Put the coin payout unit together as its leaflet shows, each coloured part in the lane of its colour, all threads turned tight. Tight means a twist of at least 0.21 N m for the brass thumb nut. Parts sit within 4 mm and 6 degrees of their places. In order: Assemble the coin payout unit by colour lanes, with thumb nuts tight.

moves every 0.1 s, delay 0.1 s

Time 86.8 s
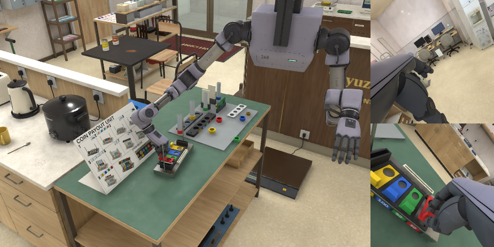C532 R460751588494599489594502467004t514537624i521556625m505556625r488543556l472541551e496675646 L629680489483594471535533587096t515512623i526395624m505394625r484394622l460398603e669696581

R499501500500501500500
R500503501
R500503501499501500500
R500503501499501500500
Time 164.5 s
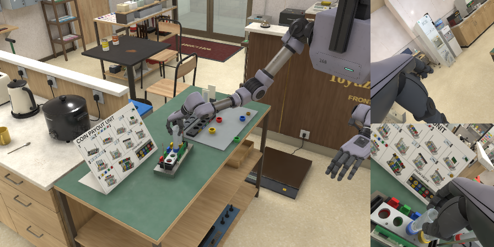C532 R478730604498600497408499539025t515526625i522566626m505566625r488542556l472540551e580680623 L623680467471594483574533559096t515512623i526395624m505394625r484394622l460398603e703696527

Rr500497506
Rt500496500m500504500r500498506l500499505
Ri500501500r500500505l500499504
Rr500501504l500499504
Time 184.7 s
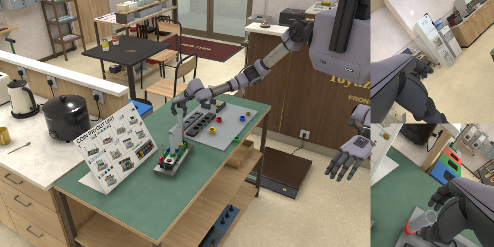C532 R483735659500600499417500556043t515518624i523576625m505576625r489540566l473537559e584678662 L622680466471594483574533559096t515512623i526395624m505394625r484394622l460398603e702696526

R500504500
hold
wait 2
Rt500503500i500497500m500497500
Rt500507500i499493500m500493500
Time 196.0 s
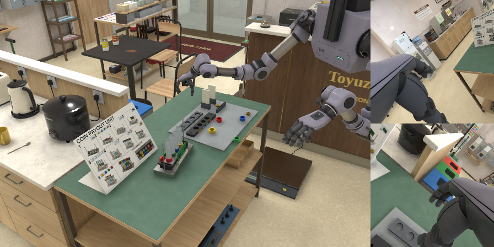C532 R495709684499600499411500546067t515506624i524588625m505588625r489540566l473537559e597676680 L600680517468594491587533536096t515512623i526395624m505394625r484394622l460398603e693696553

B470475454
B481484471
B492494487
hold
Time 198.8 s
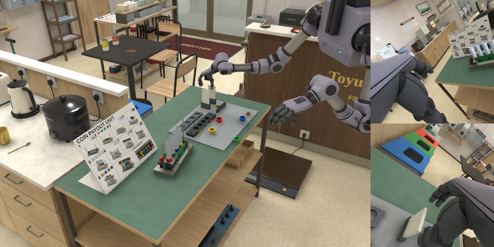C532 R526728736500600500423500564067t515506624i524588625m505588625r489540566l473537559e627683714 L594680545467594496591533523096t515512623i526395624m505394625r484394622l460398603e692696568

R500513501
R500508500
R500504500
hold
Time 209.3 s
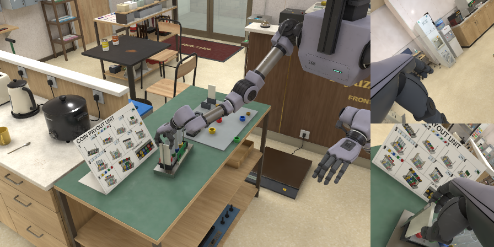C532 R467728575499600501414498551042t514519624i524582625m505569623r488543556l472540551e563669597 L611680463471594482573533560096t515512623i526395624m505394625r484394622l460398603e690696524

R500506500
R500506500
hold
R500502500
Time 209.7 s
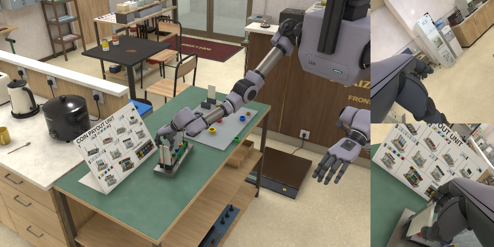C532 R467731575499600501414498551042t514519624i524582625m505569623r488543556l472540551e562668596 L611680463471594482573533560096t515512623i526395624m505394625r484394622l460398603e690696524

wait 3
Rt502508499i499492500
Rt500499500i500499500
Ri500501500m500501500
hold
Rt500499500i500501500m500502500
Ri500501500m500502500
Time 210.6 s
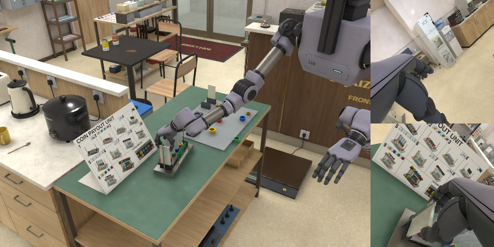C532 R467731575499600501414498551045t514517624i524584625m505570623r488543556l472540551e562668596 L611680463471594482573533560096t515512623i526395624m505394625r484394622l460398603e690696524

Rt500495500i500505500m500506500
Rt501491500i501507500m500513501r500498504l500499504
Rt501490500i501508500m500514502r500497506
Ri500504500m500510501r500497507l500499505
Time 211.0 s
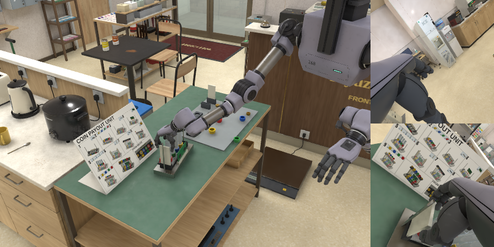C532 R467731575499600501414498551056t514512624i524589626m505577624r488542557l472540552e562668596 L611680463471594482573533560096t515512623i526395624m505394625r484394622l460398603e690696524

Ri500501500m500505501r500499505l500499504
Ri500499500r500500504l500499504
Ri500498500m500501500
R500499500i500497500
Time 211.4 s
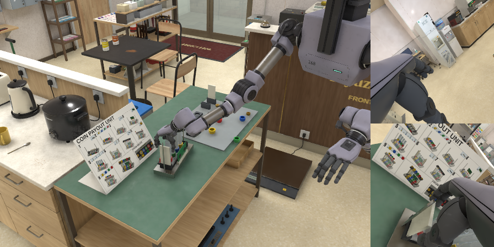C532 R467731575499600501414498551069t515505624i525592625m505588626r489540565l473538559e562668596 L611680463471594482573533560096t515512623i526395624m505394625r484394622l460398603e690696524

Ri500497500
hold
R500493500
R500480500
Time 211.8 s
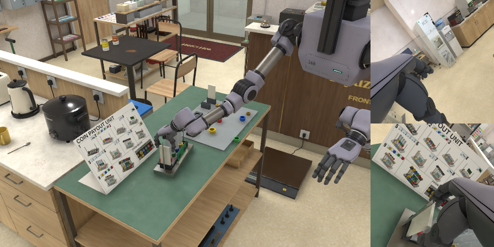C532 R467731575499600501414498551068t515505624i524589625m505588625r489540566l473538559e562668596 L611680463471594482573533560096t515512623i526395624m505394625r484394622l460398603e690696524

R502468507499499500500
R506462520498496500500
R511466535497492500500
R514473546495489500500
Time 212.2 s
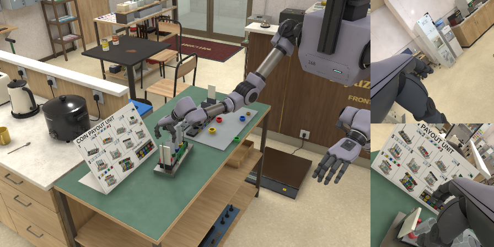C532 R469718580498600499412499548068t515505624i524589625m505588625r489540566l473538559e565674601 L611680463471594483573533560096t515512623i526395624m505394625r484394622l460398603e690696524

R515481547495488500500
R514485542496489500500
R510490528497493500500
R504495513498497500500
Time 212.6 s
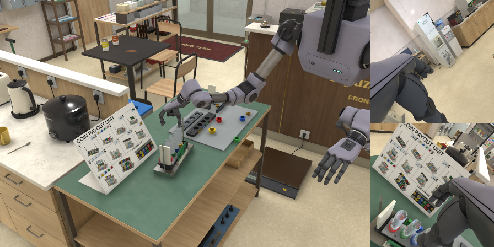C532 R475710597498600493406500534068t515505624i524589625m505588625r489540566l473538559e571684623 L611680463471594483573533560096t515512623i526395624m505394625r484394622l460398603e690696524

hold
hold
hold
B497498498
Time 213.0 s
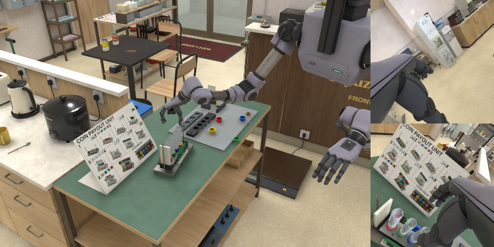C532 R475709599498600491405501533068t515505624i524589625m505588625r489540566l473538559e571684628 L611680463471594482573533560096t515512623i526395624m505394625r484394622l460398603e690696524

B491494492
B483487483
B474480474
B464473466
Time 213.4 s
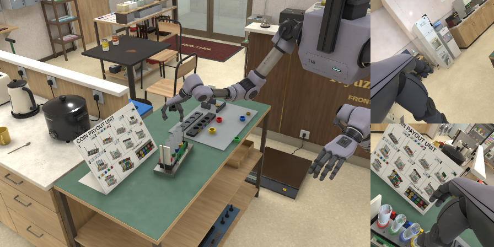C532 R477709609498600491407501536068t515505624i524589625m505588625r489540566l473538559e573684634 L608680469471594483575533557096t515512623i526395624m505394625r484394622l460398603e690696527

B457468459
B451464453
R501500502 B447462449
B444460447
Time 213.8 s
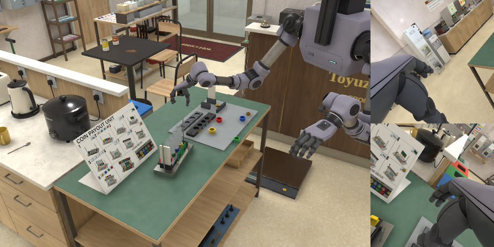C532 R485709647497600492411501545068t515505624i524589625m505588625r489540566l473538559e584684663 L601680494469594487580533549096t515512623i526395624m505394625r484394622l460398603e688696544

B442459445
B444460447
B446461448
B451464452
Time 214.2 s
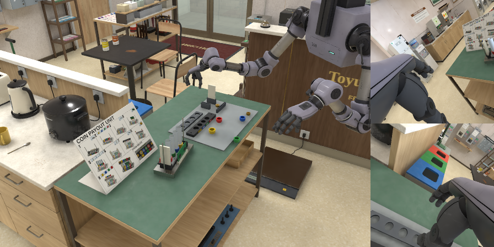C532 R508709707495600492420501560068t515505624i524589625m505588625r489540566l473538559e606684702 L596680536467594492588533535096t515512623i526395624m505394625r484394622l460398603e689696568

B455467456
B463473464
B470478471
B480485481
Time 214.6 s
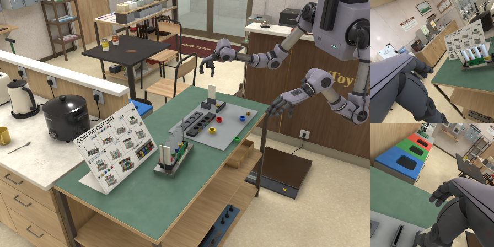C532 R529709745495600493427501569068t515505624i524589625m505588625r489540566l473538559e627684730 L596680565467594496591533524096t515512623i526395624m505394625r484394622l460398603e693696586

B488491489
hold
hold
hold
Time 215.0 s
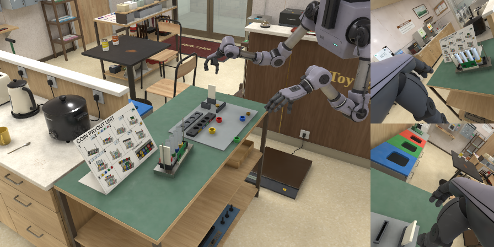C532 R535709753494600493429501571068t515505624i524589625m505588625r489540566l473538559e634684738 L597680572466594497592533521096t515512623i526395624m505394625r484394622l460398603e695696592

hold
hold
hold
hold
R505508503499496501500
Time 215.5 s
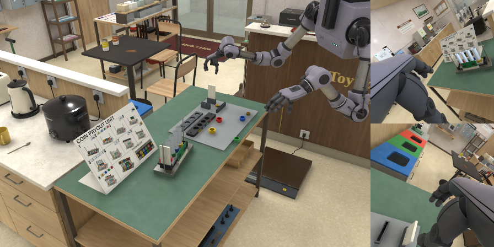C532 R535709753494600493429501571068t515505624i524589625m505588625r489540566l473538559e634684737 L597680571466594497592533522096t515512623i526395624m505394625r484394622l460398603e695696592

R509517505498493501500
R510526506498493501500
R505526504498495501500
R502521501
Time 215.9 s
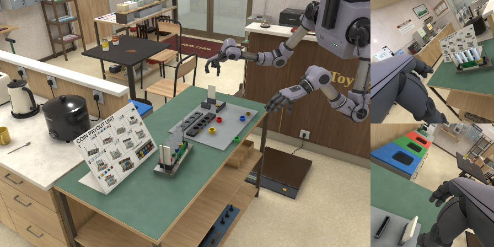C532 R537715754494599491425501566068t515505624i524589625m505588625r489540566l473538559e639686741 L597680572467594497592533522096t515512623i526395624m505394625r484394622l460398603e695696592

R501514501
R500507500
hold
hold
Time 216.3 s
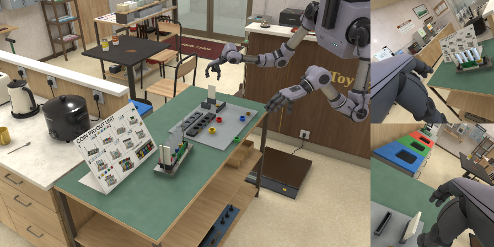C532 R538721755494599490423502564068t515505624i524589625m505588625r489540566l473538559e641687742 L597680571466594497592533521096t515512623i526395624m505394625r484394622l460398603e695696592

hold
hold
hold
R499500499
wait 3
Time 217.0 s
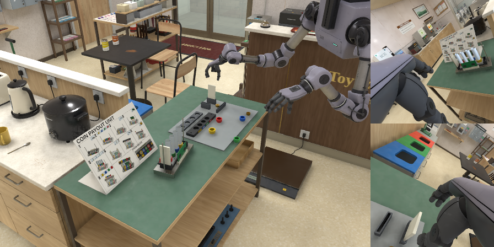C532 R537721754494599490423502564068t515505624i524589625m505588625r489540566l473538559e641687742 L597680571466594497592533521096t515512623i526395624m505394625r484394622l460398603e695696592

R500508499
R500517499
R500525498
R499527498
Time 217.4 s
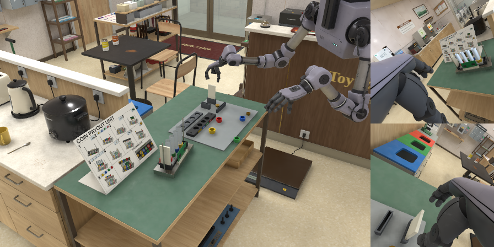C532 R537726754494599490423502564068t515505624i524589625m505588625r489540566l473538559e641687741 L597680571466594497592533521096t515512623i526395624m505394625r484394622l460398603e695696592

R498525498500500501500
R498519498
R499513499
R500508499
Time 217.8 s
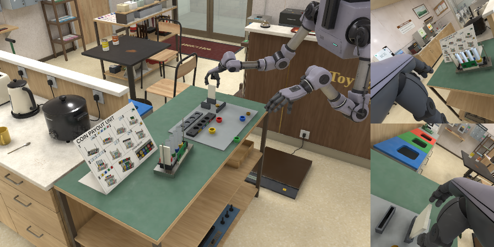C532 R537735753493599490423502564068t515505624i524589625m505588625r489540566l473538559e641688738 L597680572466594497592533521096t515512623i526395624m505394625r484394622l460398603e695696592

R500504500
hold
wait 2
Rt500504500i500497500m500497500
Rt500508500i499493500m500493500
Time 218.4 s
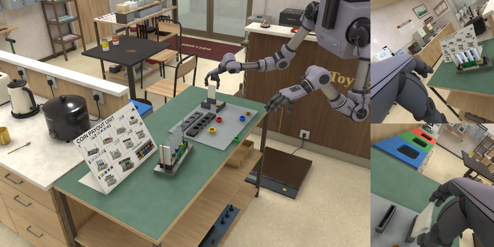C532 R537737753493599490423501564068t515505624i524589625m505588625r489540566l473538559e641688737 L597680572466594497592533522096t515512623i526395624m505394625r484394622l460398603e695696592

Rt500511500i499491500m500490500
Rt500511500i499490500m500489500
Rt500504500i500495500m500495500
Rt500498500i500501500m500495500
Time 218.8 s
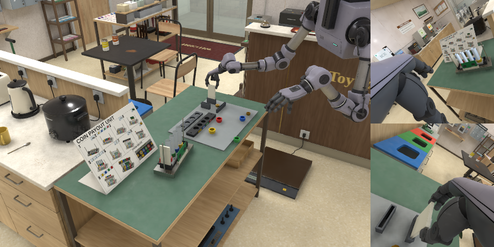C532 R537737753493599490423501564048t515515624i523580626m505576625r489540566l473538559e641688737 L597680571466594497592533521096t515512623i526395624m505394625r484394622l460398603e695696592

Rt501505500i500497500m500499500
Rt501512499i500494500m500496499r500500497l500500498
Rt501518497i499490499m500495498
Rr500500497l500500497
R500494500t501516497i499486498m500495499r500500497
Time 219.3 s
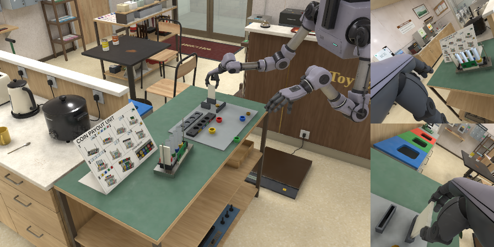C532 R537737753493599490423501564044t515517624i524581626m505571624r489540563l473538558e641688737 L597680571466594497592533521096t515512623i526395624m505394625r484394622l460398603e695696592

R500482500i499485498l500500498
R499468500t502514498i499484498r500500497l500500498
R499456500m500499500r500501497l500500498
R499450499
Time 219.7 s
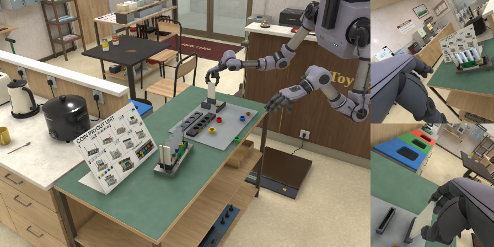C532 R537730753493599490423501564041t514519624i524582626m505567623r489540560l473538555e641688739 L597680571466594497592533521096t515512623i526395624m505394625r484394622l460398603e695696592

R499447497500501500500r500501498l500501498
R498447493500502500500
R496447487500504500500t503515497r500501498l500501498
R495450481501506500500
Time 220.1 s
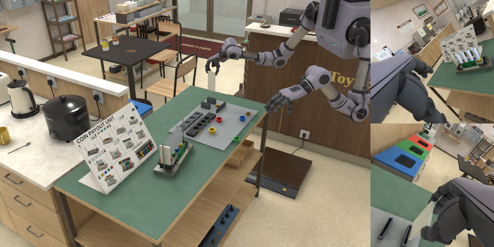C532 R537709752492599490424500565040t514518624i524581626m505566623r488541557l473539553e638686741 L597680572466594497592533521096t515512623i526395624m505394625r484394622l460398603e695696592

R494451476501509500500
R493454471500511500500r500501500l500501499
R492458468500512500500
R492463469501511500500
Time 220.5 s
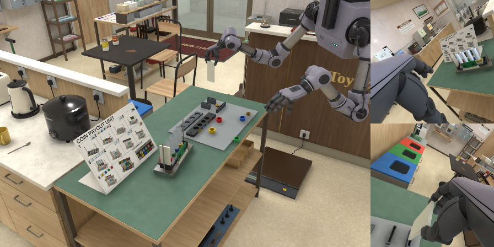C532 R534690743490599492432500573040t515518624i524581626m505566623r488542556l472540551e627682730 L597680571466594497592533521096t515512623i526395624m505394625r484394622l460398603e695696592

R493469472501510500500
R495479481501507500500
R498490491
hold
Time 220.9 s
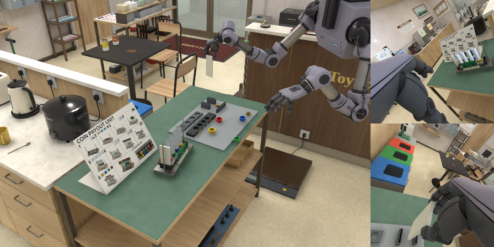C532 R532678733489599494442499582040t515518624i524581626m505566623r488543556l472540551e619675715 L597680571466594497592533521096t515512623i526395624m505394625r484394622l460398603e695696592

hold
hold
B503501504
B510504515
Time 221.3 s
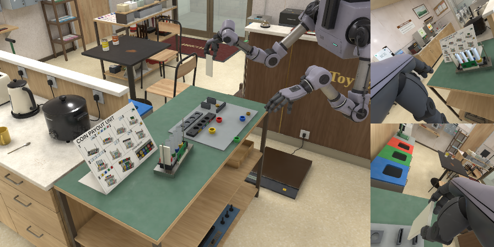C532 R532676732489599494443498582040t515518624i524581626m505566623r488543556l472540551e618675714 L597680571466594497592533522096t515512623i526395624m505394625r484394622l460398603e695696592

B519508530
B529512546
B538515560
B543517568
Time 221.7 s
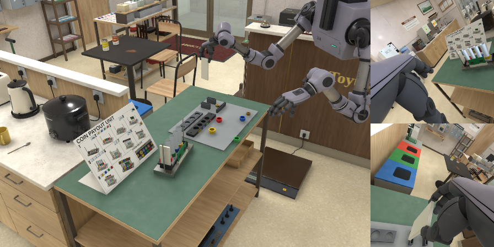C532 R524676720489599494439498579040t515518624i524581626m505566623r488543556l472540551e609675704 L598680563467594495590533527096t515512623i526395624m505394625r484394622l460398603e694696588

B546519574
B547520575
B546519573
B540517564
